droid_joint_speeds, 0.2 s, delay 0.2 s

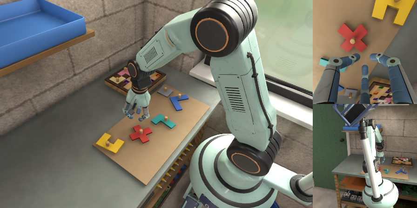R joints 97 23 120 18 36 -10, -76 -437 79, 0 -8 -100, -21 -98 7, 28, tips 0 -22 147, 19 11 147, -19 11 146. Torso joints 196. Base. Camera 430 -88 737, -64 -33 -69, -51 86 7

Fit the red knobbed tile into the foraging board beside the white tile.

[-0.10, -0.02, 0.18, 0.08, -0.18, 0.01, 0.80, 0.000, 0.000, 0.000, 0.000, 0.000, 0.000, 0.000, 0.000, 0.000, 0.000, 0.000, 0.000, 0.00]
